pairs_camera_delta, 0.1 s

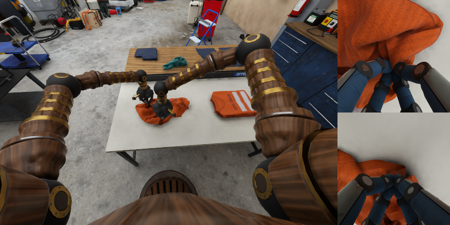R -42 31 843, 0 57 82, -100 -3 2, 0, tips 0 -10 179, 7 0 183, -1 10 181, -12 2 181. L -192 -92 1006, -1 57 82, -99 8 -6, 3, tips 0 10 180, 14 -2 180, -1 -13 183, -6 -1 182. Base. Head -5 55. Camera 837, 0 -57 -82

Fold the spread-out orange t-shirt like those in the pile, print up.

R: position x=+18 y=-15 z=-6 rotation rx=+0.0 ry=-1.7 rz=-2.5 grip=-1 thumb thumb_x=+0 thumb_y=+32 thumb_z=-24 index index_x=-51 index_y=+0 index_z=-42 middle middle_x=+1 middle_y=-46 middle_z=-41 ring ring_x=+48 ring_y=-3 ring_z=-40 | L: position x=-4 y=-13 z=-24 rotation rx=-0.2 ry=+0.0 rz=-0.1 grip=-3 thumb thumb_x=+0 thumb_y=-34 thumb_z=-25 index index_x=-47 index_y=+1 index_z=-38 middle middle_x=+1 middle_y=+50 middle_z=-44 ring ring_x=+50 ring_y=+1 ring_z=-41 | base forward=+0 left=+0 turn_left=+0.0 | head pan=-0.1 tilt=+0.1
